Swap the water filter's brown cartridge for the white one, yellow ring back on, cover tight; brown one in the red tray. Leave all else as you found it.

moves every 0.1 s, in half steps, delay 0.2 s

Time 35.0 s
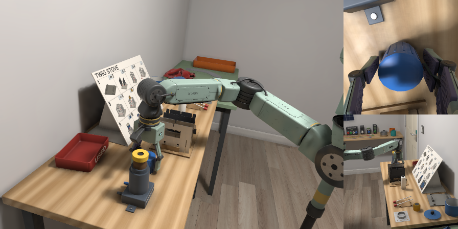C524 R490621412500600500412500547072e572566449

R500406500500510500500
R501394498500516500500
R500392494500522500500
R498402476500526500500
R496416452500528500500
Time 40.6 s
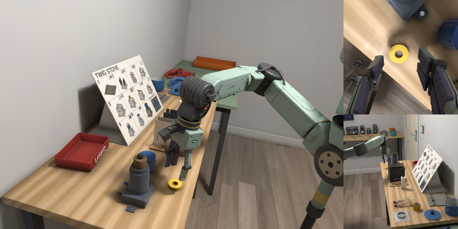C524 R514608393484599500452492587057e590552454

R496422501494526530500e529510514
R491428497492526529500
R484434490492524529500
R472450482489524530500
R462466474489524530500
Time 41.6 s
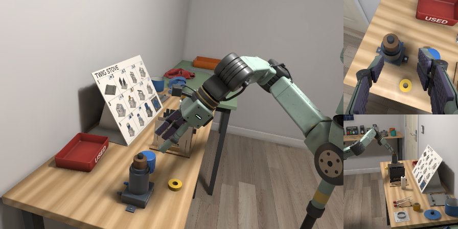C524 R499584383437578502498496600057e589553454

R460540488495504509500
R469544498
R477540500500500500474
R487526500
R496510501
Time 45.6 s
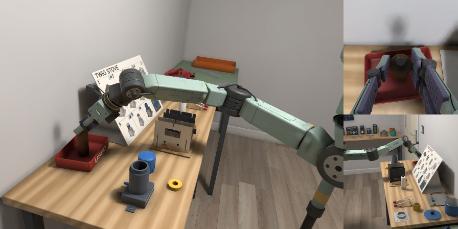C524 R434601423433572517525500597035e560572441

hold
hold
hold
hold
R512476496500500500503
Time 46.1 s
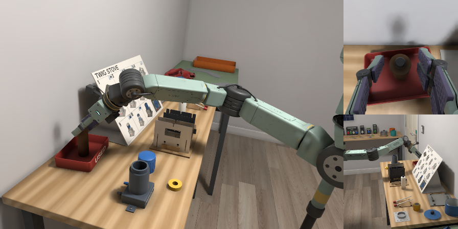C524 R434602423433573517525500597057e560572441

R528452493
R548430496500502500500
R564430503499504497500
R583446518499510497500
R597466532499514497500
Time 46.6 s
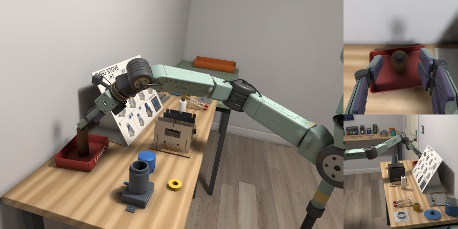C524 R443589422434573517526501597060e566565445

R604484541499516497500
R606490543499516496500
R607494546499518496500
R606492548499518497500
R605494551499520497500
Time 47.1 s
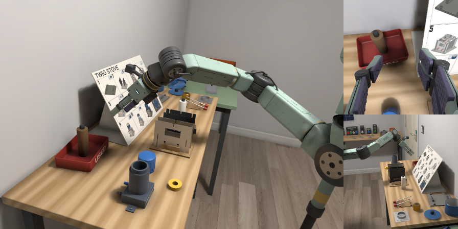C524 R469584432438574526539501592060e586560456

R602496555499520496500
R599498562499520496500
R593500568501520498500e584512519
R586504576500520500500e584514514
R580508585500520500500e583514510
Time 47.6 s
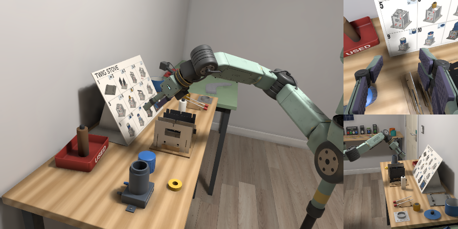C524 R495582446444574536554500584060e608560462

R571510593500520500500e574518507
R564512596503518499500
R554516599502518501500
R548518604502520501500
R542518606502518501500
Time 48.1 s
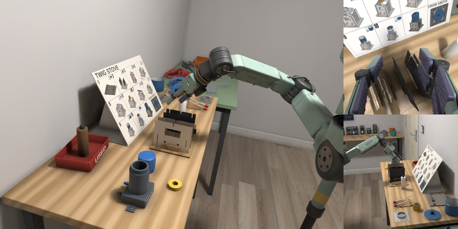C524 R513585470450574545567500574060e628565464

R540518605503518503500
R538516602503518503500
R537516595503516503500
R529514576504512501500
R519510553504508501500
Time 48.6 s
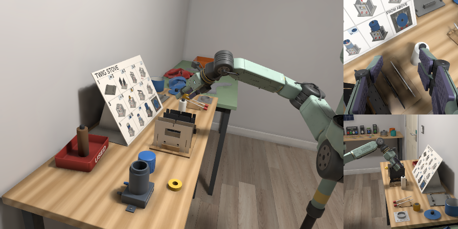C524 R523590497456572554578500563060e637571464

R510504527502506501500
R505502510
hold
hold
R493514508
R488530515
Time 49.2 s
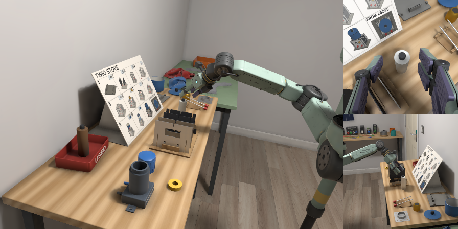C524 R526591504458571557581500559060e638572463

R486542521
R488542521
R489536519
R490530516500500500471
R494518511
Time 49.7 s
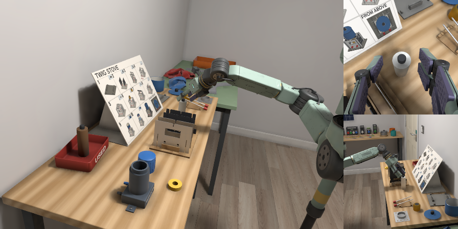C524 R523599508458571557581500559060e636577464

hold
hold
hold
hold
R500474500
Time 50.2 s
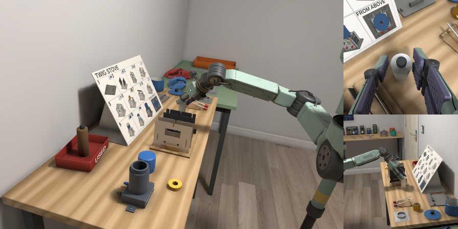C524 R522602510458571557581500559036e635578464

R500444500500498500500
R500410500498492499495
R501396498497486497500
R498386489497480497500
R492390474498478495500
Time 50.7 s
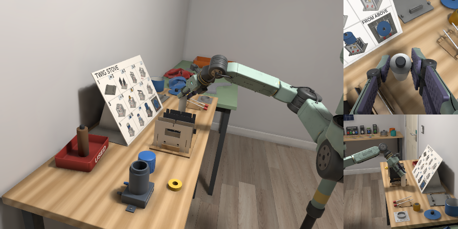C524 R522590510457572555579500562035e634571464

R486412444498478495500
R478440416497478497500
R472468397498478499500
R472488393499480497500
R469498388499480497500
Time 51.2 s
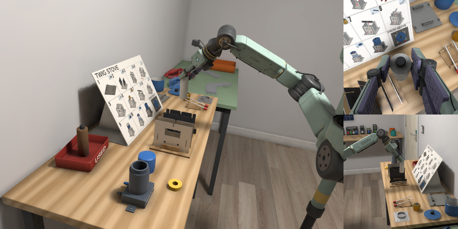C524 R519568497450575544565499576035e631561462

R470500386496480499500
R471500388496482499500
R470500386498482499500
R469500388500480500500
R471500388497480501500
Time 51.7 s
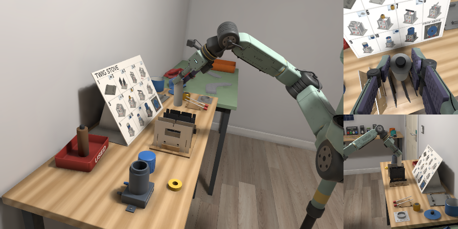C524 R511567468444576533551500586035e625558462

R470500386497480501500
R470500386499482502500
R470500386499482502500
R472498386499480502500
R472498391499480502500
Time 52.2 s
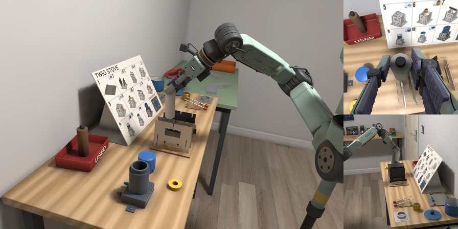C524 R504567438439575523536501593035e615554461

R471498388501480504500
R469498388501482504500
R471500388501482504500
R472500386501482504500
R472498391501482504500e424500476
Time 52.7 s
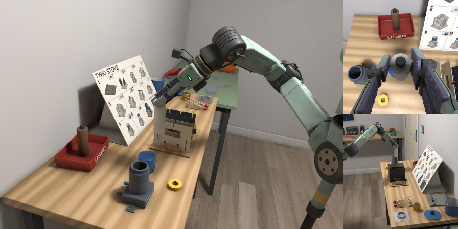C524 R496567409434574513520501598035e600549457

R472500393501482504500e416516475
R473506402501484504500e426512474
R483522433501488504500
R494532468
R498526493
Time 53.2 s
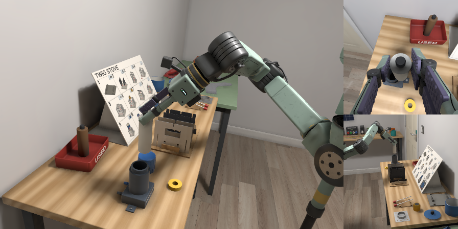C524 R489568381430571503505500600035e582550450

hold
hold
R502500501
R502502501
R501512503
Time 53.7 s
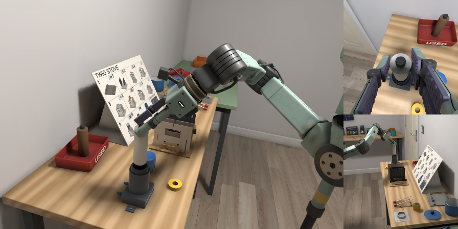C524 R488572379429571502503500600035e581551450

R501522503498500499500
R501530503
R499536502
R500550500
R500560500
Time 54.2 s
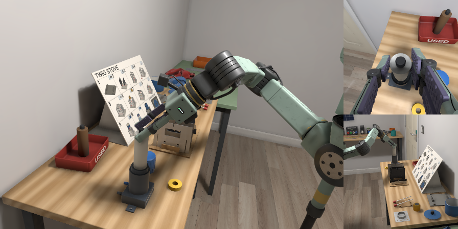C524 R488578380430571502503501600035e582554452

R500566500
R500560500
R502548501
R502532501
R502516501
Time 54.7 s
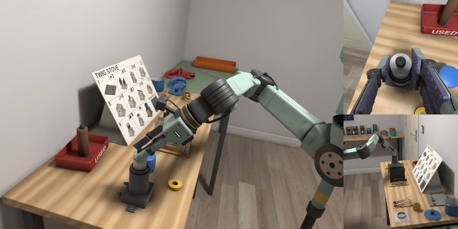C524 R488593380429571501503501600035e581561454

hold
R500504500
hold
R500504500498500499522
hold
hold
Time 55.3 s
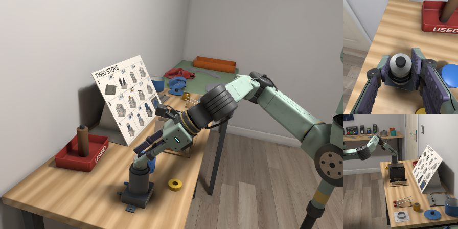C524 R489595380429571501503502600036e581562454

hold
hold
hold
R500496500501500498500
R508476501501500490500
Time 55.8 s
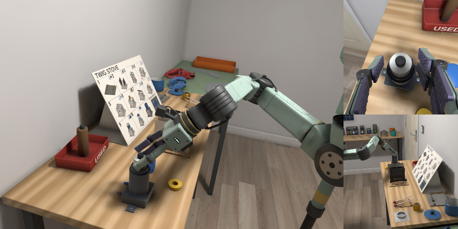C524 R489596380429571501503502600057e581563454

R521456501500500481500
R537442509500500470500
R554444521500500464500
R573466538499500460500
R583492552500500458500
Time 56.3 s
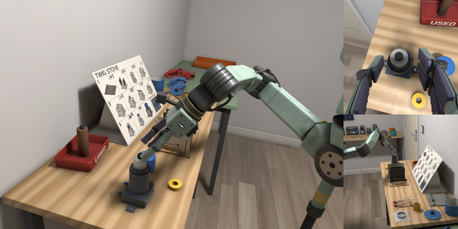C524 R496585382444583501504501600057e582555452

R575520552500500458500
R559542542499500460500
R539568526498500457500
R524588515498500457500
R513602507499500460500
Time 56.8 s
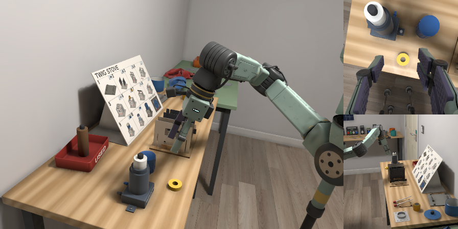C524 R513591393477597500504501600057e588555455

R506600502500500468500
R503584499500500481500
R500562500
R500532500
hold
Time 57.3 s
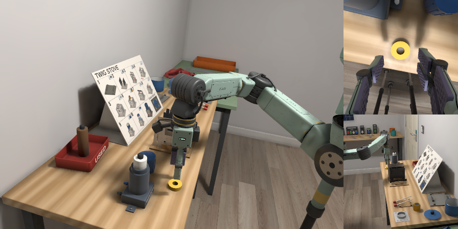C524 R514614393500600499504500600057e580564454

hold
hold
R500522500e496516501
R500542500e497524503
R501548498e497526503
R501538498500500500482e496520501
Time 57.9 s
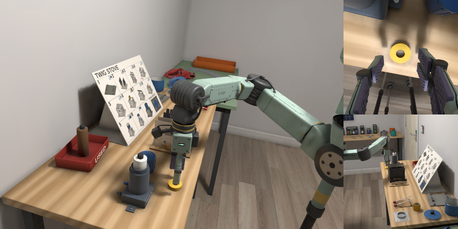C524 R514618393500600500504500600057e580567454

R500526500
hold
hold
R500500500
hold
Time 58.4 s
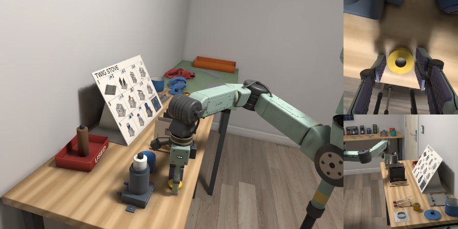C524 R514625393500600500504500600042e580570455

hold
R500500500502500501497
hold
R500500500500500500500
hold
hold
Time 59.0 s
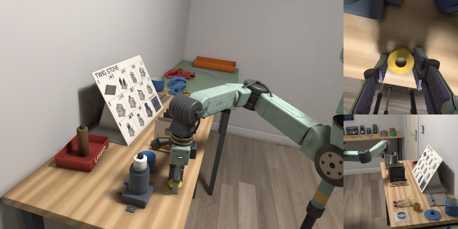C524 R514625393500600500504500600041e580570455

R500476500
R500448500
R500418500
R500402500
R500392500
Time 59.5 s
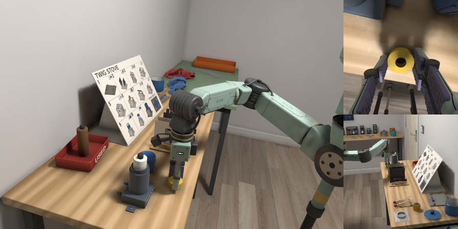C524 R514618393500600500504500600041e580565454

R497392497
R482394490
R464408481
R437436467
R415466458
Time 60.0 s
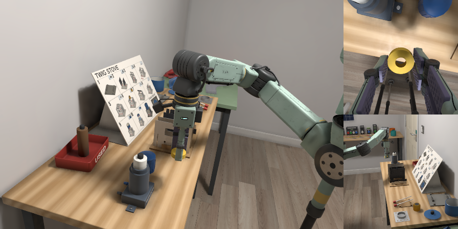C524 R512591392500600500504500600041e577551448

R406488454
R411500456
R433510466
R457520479
R480516491
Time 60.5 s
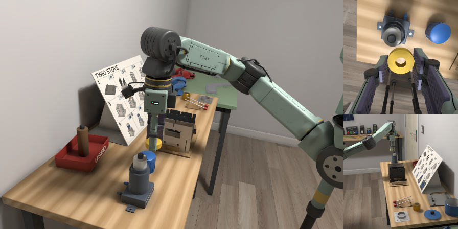C524 R491584382501600500504500600041e560548432

R492508497
hold
hold
R500512500
R500522500
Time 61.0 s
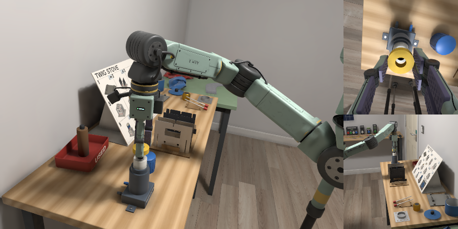C524 R487586380500600500504500600041e558549431

R500528500
R500524500
R500516500
hold
hold
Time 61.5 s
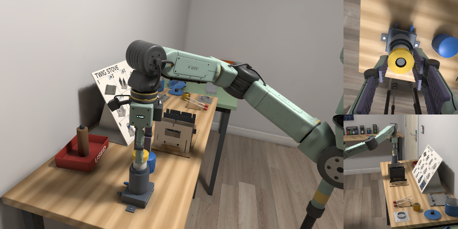C524 R487591380500600500504500600041e558551432

R500502500500500500516
hold
hold
hold
R500500500
hold
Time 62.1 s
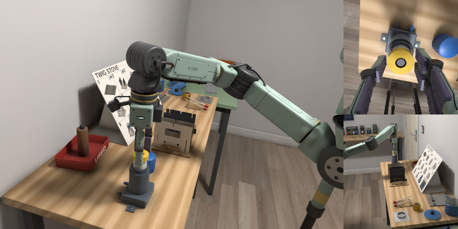C524 R487592380500600500504500600056e558552432

R500488500500500500517
R501464503
R503452522500492500500
R504458556500480500500e517496517
R506476585500470500500
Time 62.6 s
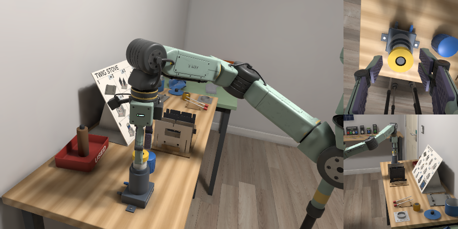C524 R488587380500600500503500600068e559549432

R507492600500466500500
R508506598500464500500
R505518589501464498500
R505536572501464498500e527518531
R504556550500462500500e527512526
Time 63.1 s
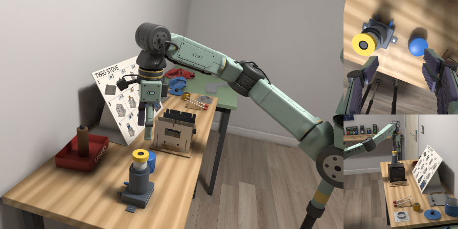C524 R489584403499600500475500597074e567553441

R502574530502462501500
R500584513502466501500
R499582504500472500500
R500568500500478500500
R500538500500486500500
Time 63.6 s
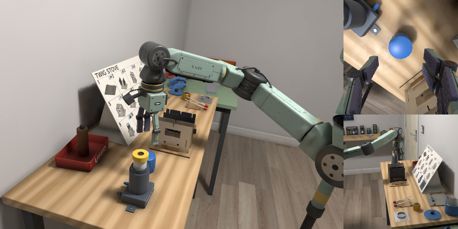C524 R490601412500600500446500584074e571561447

R503516499
R500502500
hold
hold
hold
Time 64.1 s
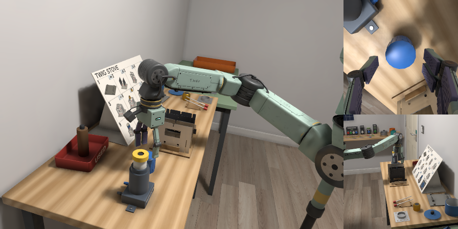C524 R490608412500600500439500579074e571563448

R500518500
R501538498
R499552497
R499556497
R498548499
R500536500500500500472
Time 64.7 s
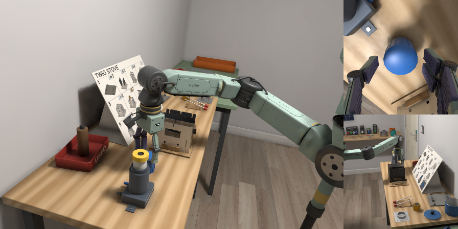C524 R490616412500600500439500579074e571568449

R500520500
R500508500
hold
hold
hold
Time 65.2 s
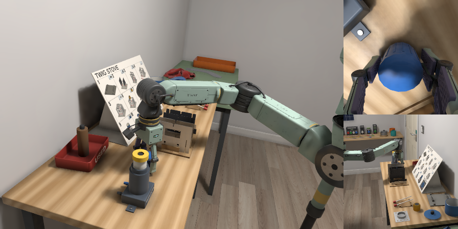C524 R490623412500600500439500579059e571570450

hold
hold
R500476500500490500500
R500450500500480500500
R500422500500472500500
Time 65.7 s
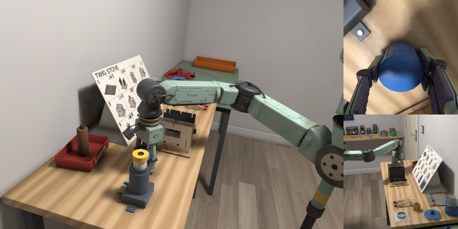C524 R490622412500600500438500579056e571570450

R501406498500466500500
R500396500500462500500
R501398498500462500500e501434479
R501404492500460500500e498432474
R500412483500460500500
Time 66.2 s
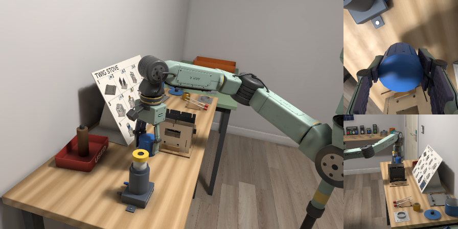C524 R490600412500600500419500558056e571558446

R497434465500462500500
R496452446501462498500
R493476423503462499500
R492490408500462500500
R492498402500462500500
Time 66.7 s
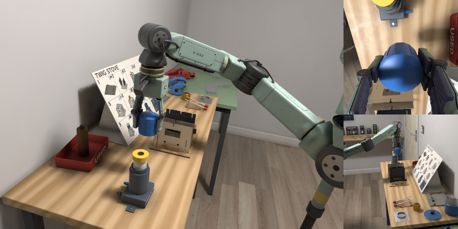C524 R489582403500600500403500526056e566549438

R494500407500464500500
R495508428499472502500
R497516454497484501500
R498514480498494499500
hold
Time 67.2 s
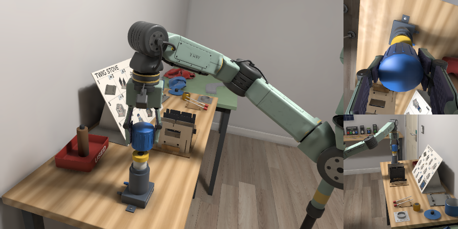C524 R488582381499600501400500496056e558550430

hold
R499500502
hold
hold
R500510500
R500522500
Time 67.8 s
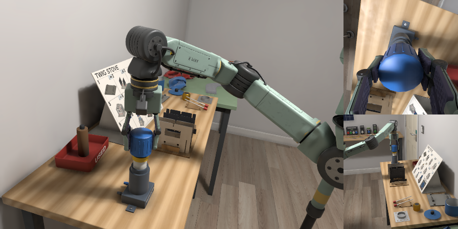C524 R487584380500600500400500495056e557550430

R500532500
R500536500
R498536499
R500536500
R500530500
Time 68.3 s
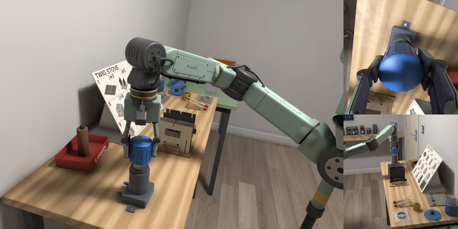C524 R487591379500600500400500495056e557554432

R499524502
R500512500
hold
hold
R497506501500544500500
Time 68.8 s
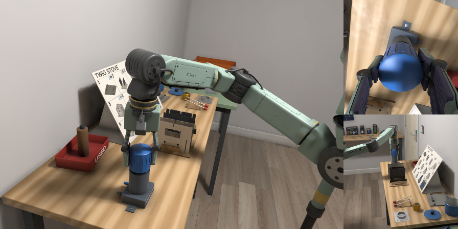C524 R487596379500600500400500495056e557556433

R497506501500588500500
R499506502500610500500
R499506502500610500500
R499506502500614500500
R499506502500612500500
